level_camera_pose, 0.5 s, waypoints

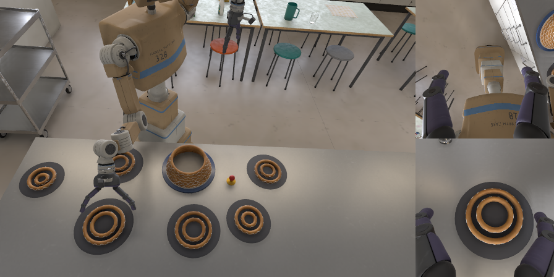R -305 910 374, 6 69 -72, -100 1 -7, 126, tips 0 -93 134, 0 92 135. L 153 581 1049, 1 100 -1, -47 0 -88, 126, tips 0 75 146, 0 -74 147. Base. Camera 994, 6 77 63, 100 -8 0
R424727344506569428400501493126t500500500i500500500 L538645512501600499453500412126t500500500i500500500 B500500500

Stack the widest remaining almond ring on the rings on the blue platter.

R417734338501567426400500498126
